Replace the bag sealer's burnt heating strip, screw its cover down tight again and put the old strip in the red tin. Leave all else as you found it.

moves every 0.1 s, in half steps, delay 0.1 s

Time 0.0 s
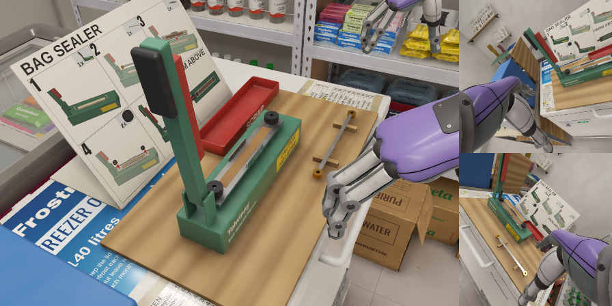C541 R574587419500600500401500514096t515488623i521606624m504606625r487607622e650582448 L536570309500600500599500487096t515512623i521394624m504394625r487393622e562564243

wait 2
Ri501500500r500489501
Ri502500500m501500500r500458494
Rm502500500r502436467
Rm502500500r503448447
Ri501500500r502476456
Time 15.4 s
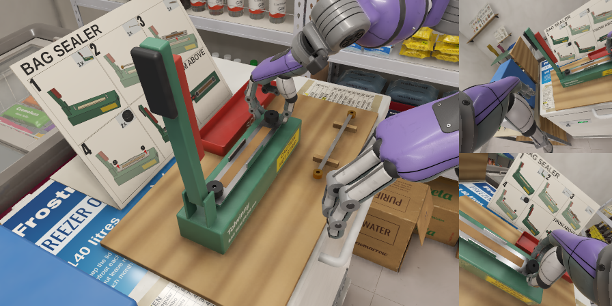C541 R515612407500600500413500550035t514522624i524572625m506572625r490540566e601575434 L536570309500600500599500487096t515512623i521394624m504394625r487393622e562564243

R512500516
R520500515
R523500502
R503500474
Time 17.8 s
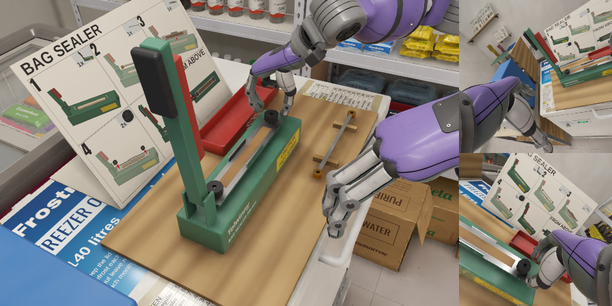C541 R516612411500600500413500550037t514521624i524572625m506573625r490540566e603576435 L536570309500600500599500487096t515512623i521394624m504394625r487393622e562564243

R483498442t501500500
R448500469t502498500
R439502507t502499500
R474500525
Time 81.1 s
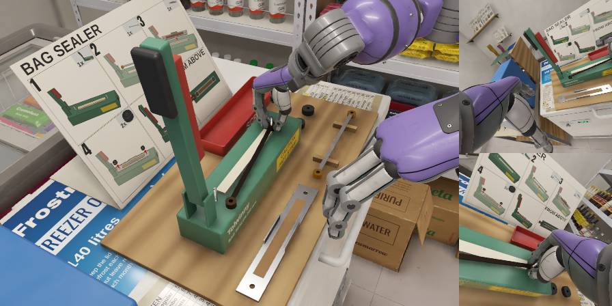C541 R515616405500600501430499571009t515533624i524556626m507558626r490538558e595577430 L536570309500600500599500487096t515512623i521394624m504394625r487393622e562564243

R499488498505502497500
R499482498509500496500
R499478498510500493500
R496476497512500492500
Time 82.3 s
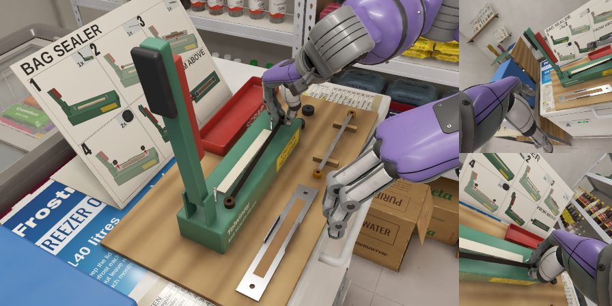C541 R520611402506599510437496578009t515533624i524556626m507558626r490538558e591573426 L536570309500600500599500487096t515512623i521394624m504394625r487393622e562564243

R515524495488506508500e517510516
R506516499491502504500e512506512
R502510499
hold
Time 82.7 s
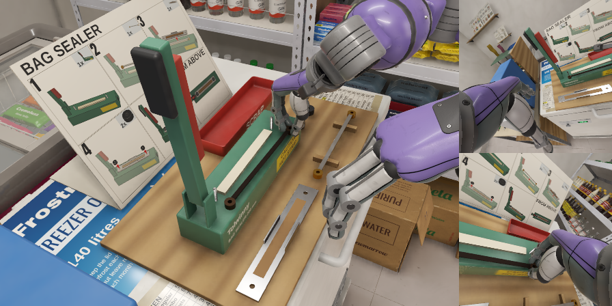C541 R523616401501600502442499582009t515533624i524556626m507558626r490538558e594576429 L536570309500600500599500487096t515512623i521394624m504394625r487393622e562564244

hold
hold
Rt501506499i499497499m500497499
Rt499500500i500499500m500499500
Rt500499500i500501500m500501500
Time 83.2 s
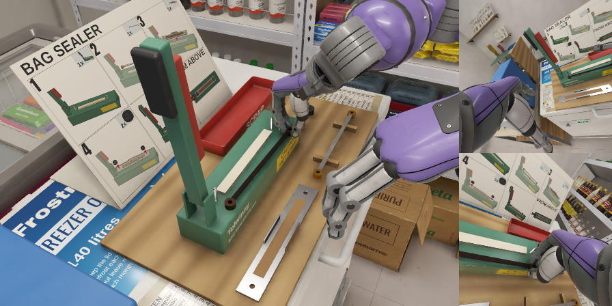C541 R523616401501600502442499581010t515533625i524556626m507558626r490538558e594576429 L536570309500600500599500487096t515512623i521394624m504394625r487393622e562564244

Rt500499500i500502500m500502500
Rt500498500i500503500m500503500
Rt500498500i500503500m500503500
Rt500496500i500504500m500504500
Rt500499500i500505500r500501503
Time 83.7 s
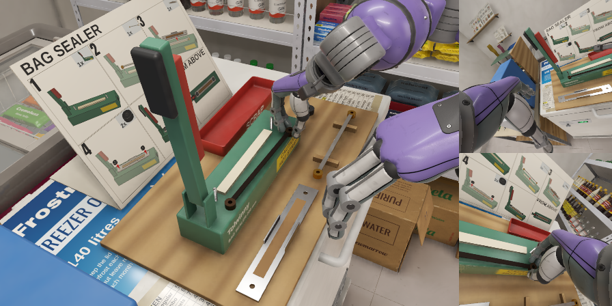C541 R523616401501600502442499581015t515530625i524560626m507561626r490538558e594576429 L536570309500600500599500487096t515512623i521394624m504394625r487393622e562564244

Ri500503500r500501505
Rr500502506
Rr500501504
R500498500t500501499
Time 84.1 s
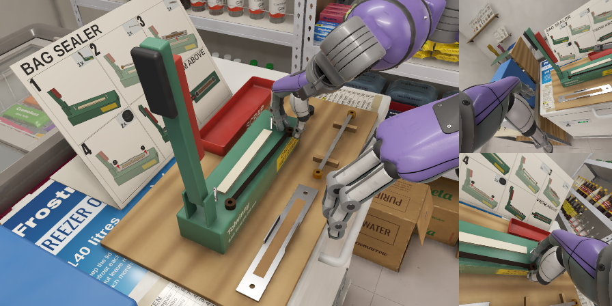C541 R523616401501600502442499581020t515529625i524563626m507564626r490539563e594576429 L536570309500600500599500487096t515512623i521394624m504394625r487393622e562564244

R502498499i500501499
R502496499i500501500
R499490494498494501500r500500501
R491480482498484501500m499500499
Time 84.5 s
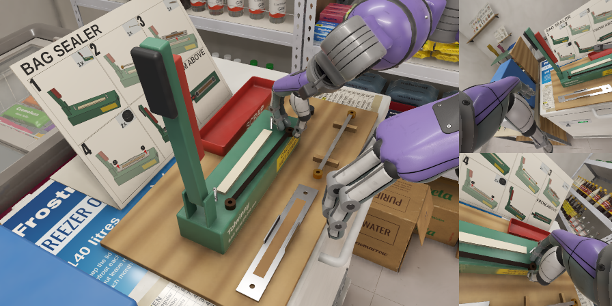C541 R523615401501600502442499581019t515530624i524564625m507564626r490540565e594576429 L536570309500600500599500487096t515512623i521394624m504394625r487393622e562564244

R480480467498476501500
R467490449498470501500
R460498439498466501500
R459500437499464503500
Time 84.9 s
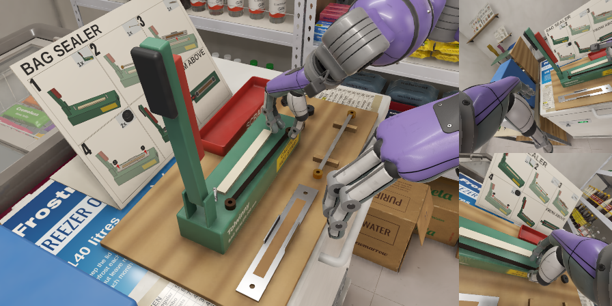C541 R519612393501600500429500570019t515530624i524564626m506564625r490540566e592575427 L536570309500600500599500487096t515512623i521394624m504394625r487393622e562564244

R463500445499472503500
R470500455500484500500e476494472
R478500468e483492479
R491500486
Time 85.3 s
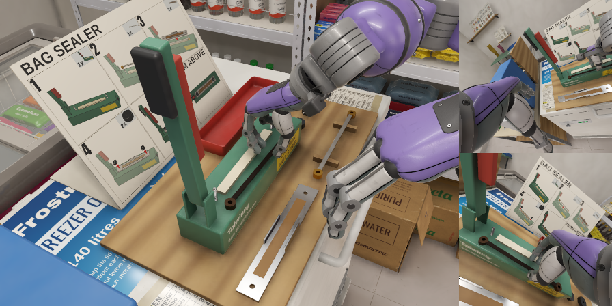C541 R512612382500600500416500555019t515530624i524564626m506564625r490540566e585574420 L536570309500600500599500487096t515512623i521394624m504394625r487393622e562564243

R498502496
hold
hold
hold
R499512498t500499500i500501499m500501500
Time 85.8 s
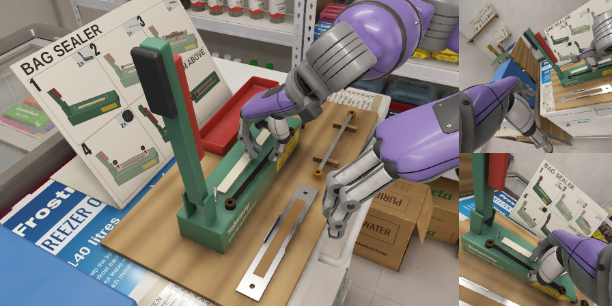C541 R510612379500600500416500554019t515530624i524564626m506564625r490540566e584574419 L536570309500600500599500487096t515512623i521394624m504394625r487393622e562564243

R498522496
R498522496i500501500
R499514498
R502506499
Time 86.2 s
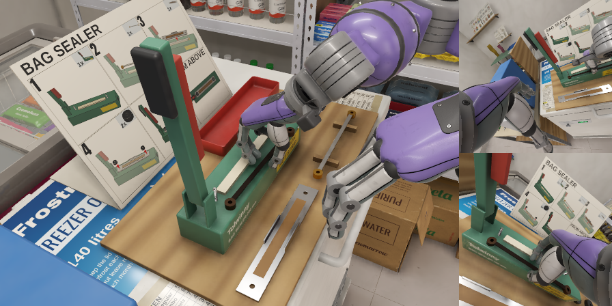C541 R509616379500600500416500554021t515529624i524565625m506565625r490540566e584576419 L536570309500600500599500487096t515512623i521394624m504394625r487393622e562564243

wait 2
Rm501500501
Rt500502501i500497500m501498501
Rt500504500i500495500m500496500
Rt500504500i500495500m500495500
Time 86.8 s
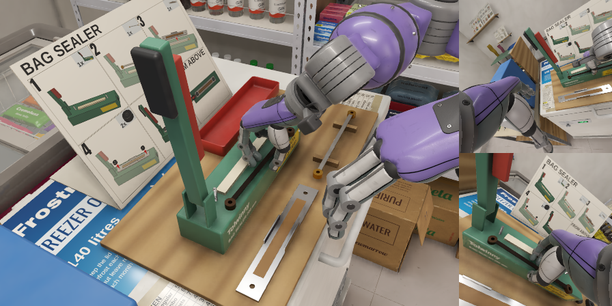C541 R510616378500600500416500554020t515529624i524565625m507564625r490540566e584576419 L536570309500600500599500487096t515512623i521394624m504394625r487393622e562564243

Rt500505500i500494500m500494500
Rt500504500i500494500m500495500
Rt500504500i500494500m500495500
Rt500505500i499494500m500494500
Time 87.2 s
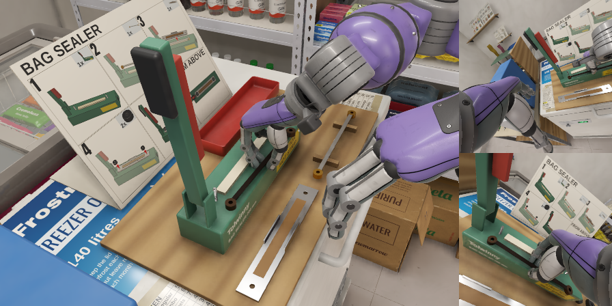C541 R510616378500600500416500554008t515534624i524558626m507558626r490540566e584576419 L536570309500600500599500487096t515512623i521394624m504394625r487393622e562564243

Rt499500500i499498500m500494500
Rt500504499i499497499m500498499r500501500
Rt501510497i499496498m499498498r500501499
Rt502516495i499495498m499496497r500500497
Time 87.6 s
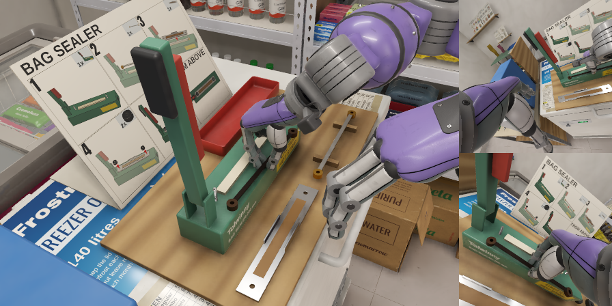C541 R510616379500600500416500554005t515534625i524555626m507554626r490540566e584576419 L536570309500600500599500487096t515512623i521394624m504394625r487393622e562564243

Ri499494498m499495497r500500497
Rt501515495i499493498m500493497r500500497
Rt501514495i498492497r500500497
Rr500500497
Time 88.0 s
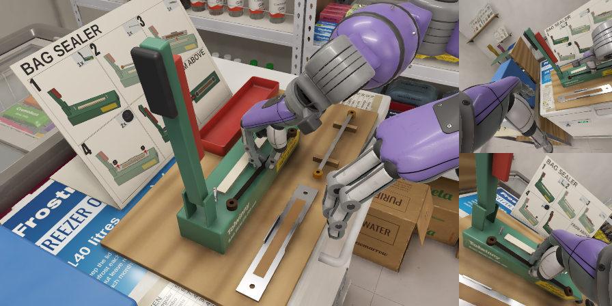C541 R510616378500600500416500554003t515536625i524554626m506554625r490540562e584576419 L536570309500600500599500487096t515512623i521394624m504394625r487393622e562564243

hold
Rr500501497
R500496500
R500476500
R498454505498498501500i499493498r500501498
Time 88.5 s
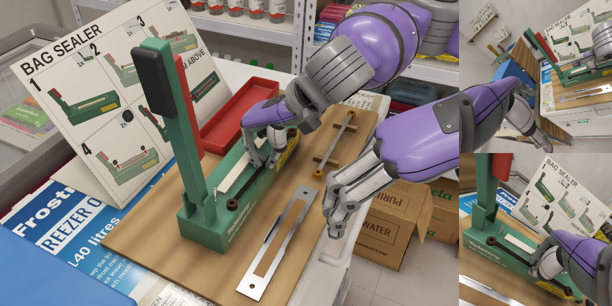C541 R510616378500600500416500554003t515536624i523554626m507554626r490541558e584576419 L536570309500600500599500487096t515512623i521394624m504394625r487393622e562564243

R495444527
R491448555500498500500
R487470579e529488528
R483490599500498500500r500501500e534498535
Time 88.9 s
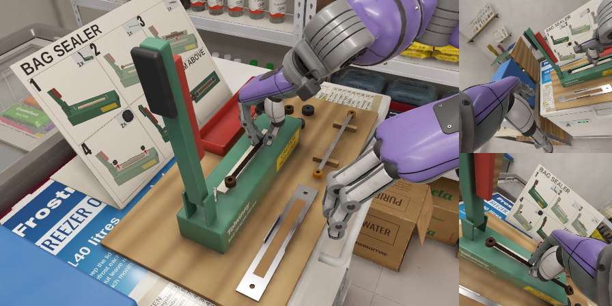C541 R509606385500600500415500553003t515536624i524554626m507554626r490542556e586572421 L536570309500600500599500487096t515512623i521394624m504394625r487393622e562564243

R483500608500496500500e534506535
R484500605e529508528
R482498606501498502500e524506522
R483500603501498502500e517506516
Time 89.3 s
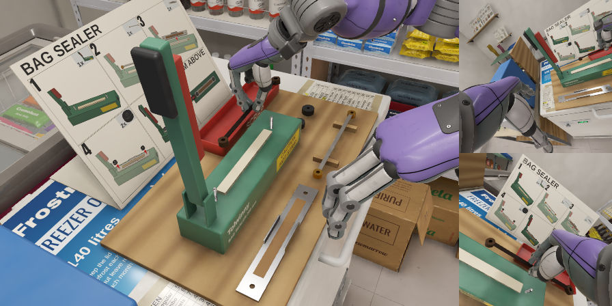C541 R505604407500600499414501551003t515536624i524554626m507555626r490543556e593573428 L536570309500600500599500487096t515512623i521394624m504394625r487393622e562564243

R483502603501498502500e512506512
R484508601500498500500e507506506
R489534574500498500500
R494560543
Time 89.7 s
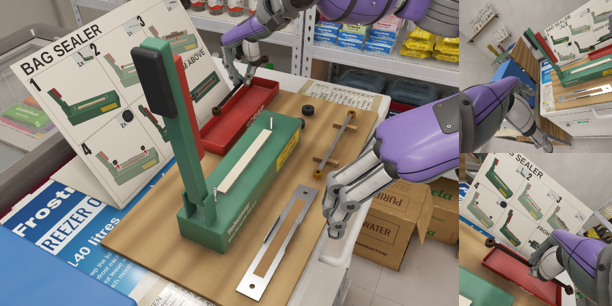C541 R501605430500600499413501549003t515536624i524554626m507555626r490543556e595574430 L536570309500600500599500487096t515512623i521394624m504394625r487393622e562564243

R496566520
R498548505
R500528500
R500510500501500502500
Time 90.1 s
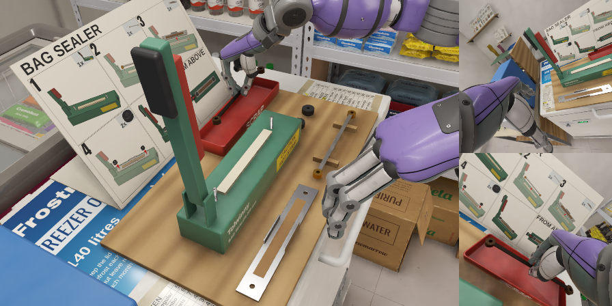C541 R500616436500600499413501549003t515536624i524554626m507555626r490543556e596579431 L536570309500600500599500487096t515512623i521394624m504394625r487393622e562564243

hold
hold
hold
R501518497498502501500
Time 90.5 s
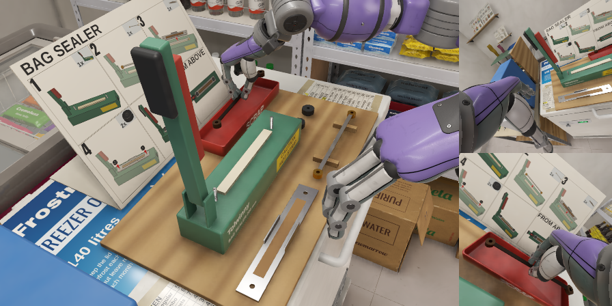C541 R500619436500600500413500549003t515536624i524554626m507555626r490543556e596580432 L536570309500600500599500487096t515512623i521394624m504394625r487393622e562564243

R501536497496506502500
R500544500
R500540500
R500530500
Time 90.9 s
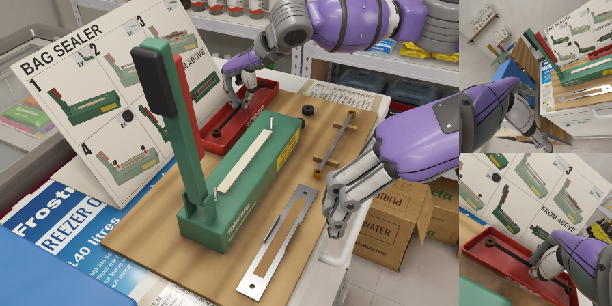C541 R500626436499600498414500551003t515536624i524554626m507555626r490543556e597583432 L536570309500600500599500487096t515512623i521394624m504394625r487393622e562564243

R500520500
R500510500
hold
hold
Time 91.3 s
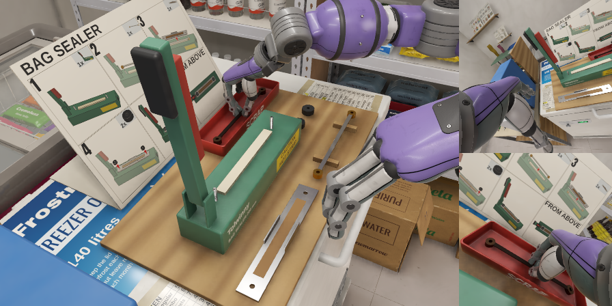C541 R500630436499600498414500551003t515536624i524554626m507555626r490543556e597585432 L536570309500600500599500487096t515512623i521394624m504394625r487393622e562564243

hold
R500498500t501507498i499496499m499496498
Rt500501500i500499500m500499500e503492501
R500496500t500499500i500501500m500501500
Rt500499500i500502500m500502500
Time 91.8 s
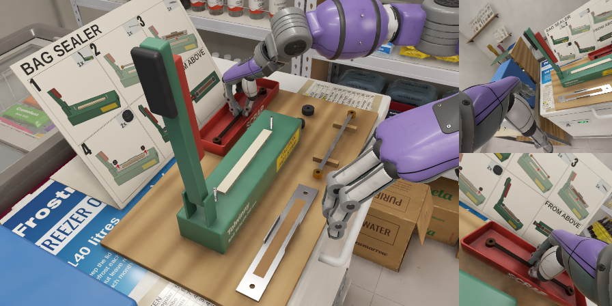C541 R500630436499600498414500551004t515535625i524555627m507555626r490543556e597584432 L536570309500600500599500487096t515512623i521394624m504394625r487393622e562564243

R500496500t500498500i500503500m500503500
R500490500t500498500i500503500m500503500
R500470500t500496499i500507499m500506499r500499504
R502450499t500498499i499505499r500498506
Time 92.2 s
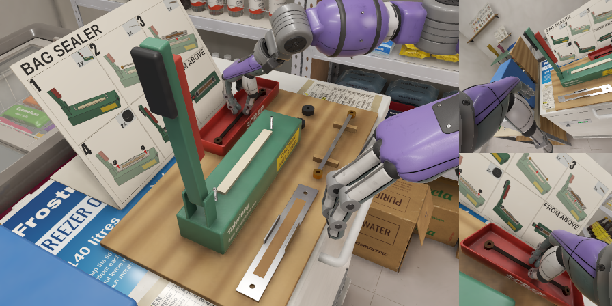C541 R500628436499600498414500551010t515533625i524558626m507558626r490543556e597584432 L536570309500600500599500487096t515512623i521394624m504394625r487393622e562564243

R508426494m500503500r500497507
R519416489502498499500t500501500r500499505
R549444472r500499504
R579474456e558486539
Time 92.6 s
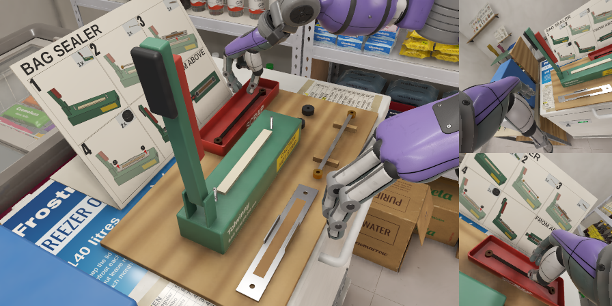C541 R503612434499600499414499551016t515531624i523562625m507562626r490540564e598579433 L536570309500600500599500487096t515512623i521394624m504394625r487393622e562564243

R593494449
R594500446499498498500
R594500446
R596502446500498496500
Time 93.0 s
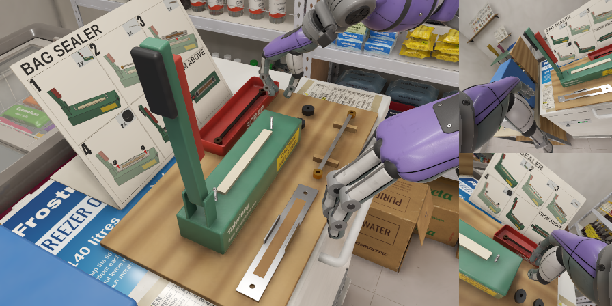C541 R523610423498600500413498550015t515532624i523562625m507562626r490540566e612578441 L536570309500600500599500487096t515512623i521394624m504394625r487393622e562564244

R596502446
R591508448e547500515
R573534459e538502511
R547560473
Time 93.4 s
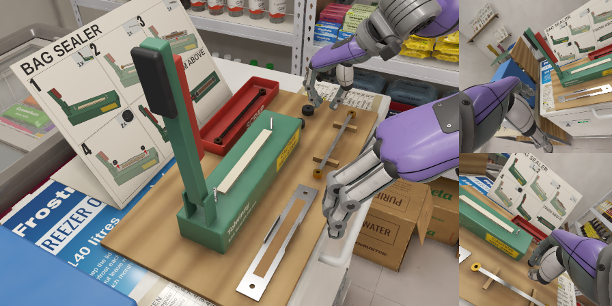C541 R543611411499600501413498549015t515532624i523562625m507562626r490540566e623578445 L536570309500600500599500487096t515512623i521394624m504394625r487393622e562564244

R522562485
R506550495
R502530499
hold
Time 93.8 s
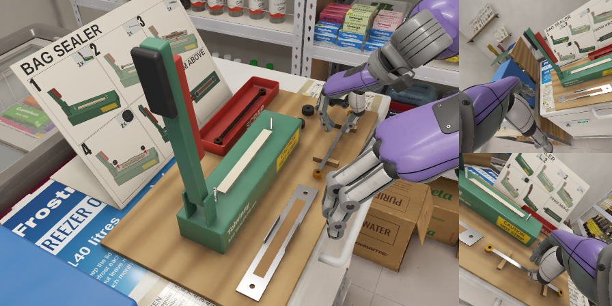C541 R548623409500600500413500549015t515532624i523562625m507562626r490540566e627581446 L536570309500600500599500487096t515512623i521394624m504394625r487393622e562564243

R500502500
hold
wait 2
R500518500t500498500i500501500m499501499
R500534500500498500500
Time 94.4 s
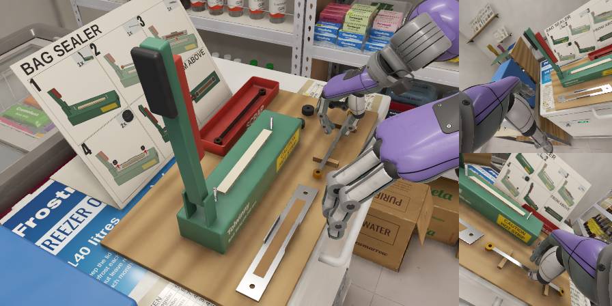C541 R548624409500600500413500549015t515532624i523562625m507562626r490540566e627582446 L536570309500600500599500487096t515512623i521394624m504394625r487393622e562564243

R500532500
R500520500
hold
R500502500
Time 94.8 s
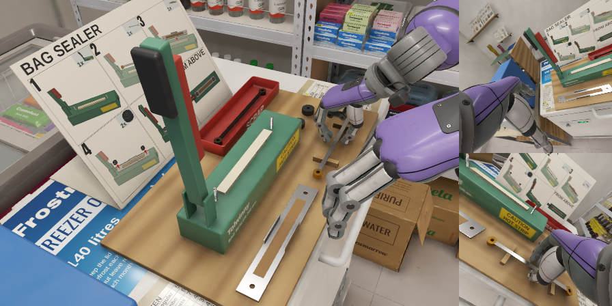C541 R548630409500600500413500549018t515530624i523563625m506563625r490540566e628583446 L536570309500600500599500487096t515512623i521394624m504394625r487393622e562564243

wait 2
Rt500504500i500495500m500496500
hold
Rt500504500i500495500m500496500
Rt500504500i500494499m500496500
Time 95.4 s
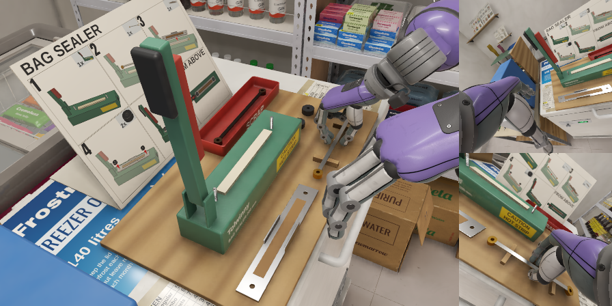C541 R548630409500600500413500549012t515533624i523560626m506560625r490540566e628583446 L536570309500600500599500487096t515512623i521394624m504394625r487393622e562564243

Ri500495500m500496500
Rt500504500i500495500m500496500
Rt500499500i500501500m500496500
Rt500501500i500499499m501500500
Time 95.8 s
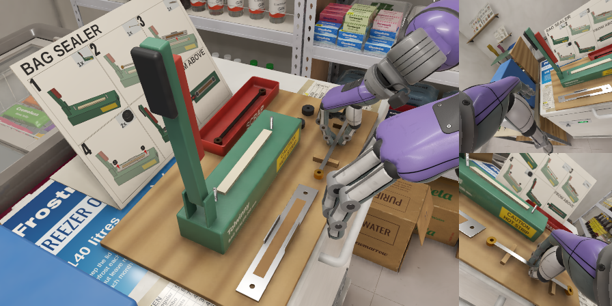C541 R548630409500600500413500549006t515535625i524555626m506556625r490540566e628583446 L536570309500600500599500487096t515512623i521394624m504394625r487393622e562564243

Rt501506498i499496498m500499499
Rt501512496i499493498m500497498r500501498
Rt502515495i499492498m499495497r500500497
Rt501513496
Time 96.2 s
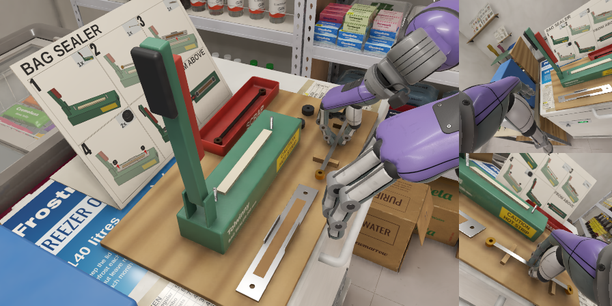C541 R548630409500600500413500549004t515536624i524555625m506556625r490540565e628583446 L536570309500600500599500487096t515512623i521394624m504394625r487393622e562564243

Rm500494497r500500497
Ri498493497r500500497
Rt502512496m500495498
Rr500500497
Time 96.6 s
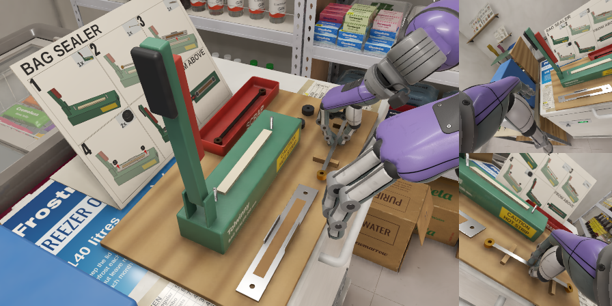C541 R548630409500600500413500549003t515536624i525554626m507555625r490540561e628583446 L536570309500600500599500487096t515512623i521394624m504394625r487393622e562564243

hold
Rr500498499
hold
Rr500498500
hold
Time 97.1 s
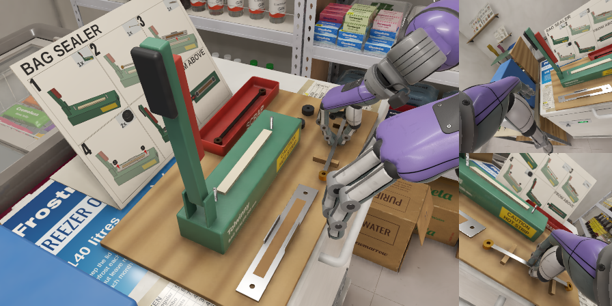C541 R548630409500600500413500549003t515536624i524554625m507556625r490538559e628583446 L536570309500600500599500487096t515512623i521394624m504394625r487393622e562564243

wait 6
R500478500500502500500
R500454500
R499432498500502500500
R497416499500504500500
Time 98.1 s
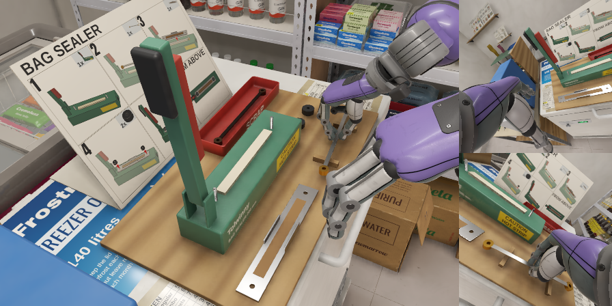C541 R548627409500600500413500549003t515536624i524554625m507556625r490538559e628582446 L536570309500600500599500487096t515512623i521394624m504394625r487393622e562564243

R488408494500504500500e470468492
R475414485500504500500e455462484 Le502496499
R449446471502504499500
R422476457502504499500
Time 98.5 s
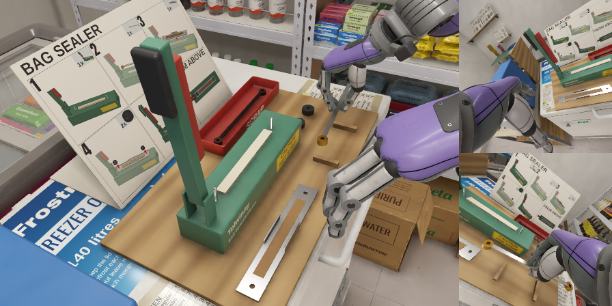C541 R545607407499600500415500552003t515536624i524554625m507556625r490538559e622576444 L536570309500600500599500487096t515512623i521394624m504394625r487393622e562563243

R412494451500504500500
R412500451500504500500
R412502451500504500500e417488442
R412502449501504502500e425490440
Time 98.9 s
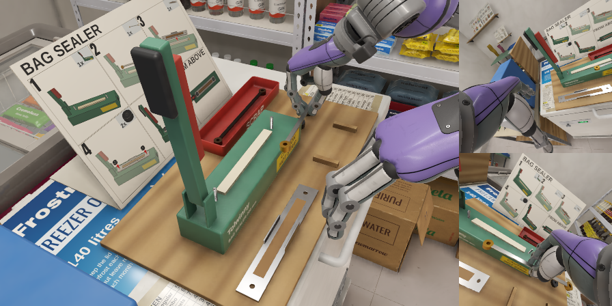C541 R527603397501600500416501554003t515536624i524554625m507556625r490538559e602573435 L536570309500600500599500487096t515512623i521394624m504394625r487393622e562563243

R416502454e433492439
R420506458501502502500e442492439
R437510466499502503500e454502451
R455516475e470508465
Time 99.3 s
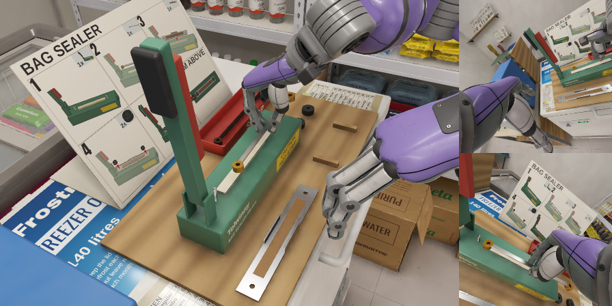C541 R509604387501600500417501556003t515536624i524554625m507556625r490538559e586571421 L536570309500600500599500487096t515512623i521394624m504394625r487393622e562563243

R472518489
R487514495
R495508498
R497504499
